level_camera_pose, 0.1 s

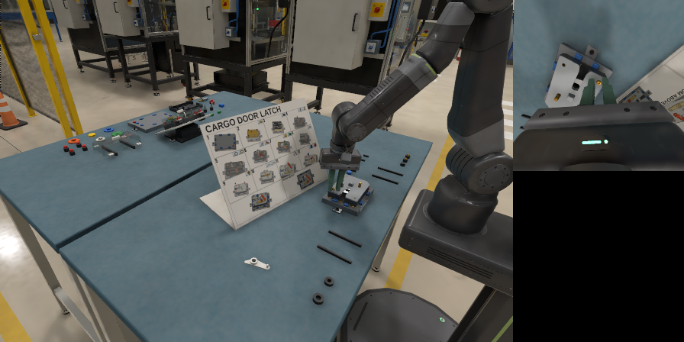R 253 494 737, 0 100 0, -100 0 5, 14. Base. Camera 553, 1 52 86, 100 -2 0
R563624434500600500400500505014 B500500500

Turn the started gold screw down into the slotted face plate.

R563624434500600500409500460014
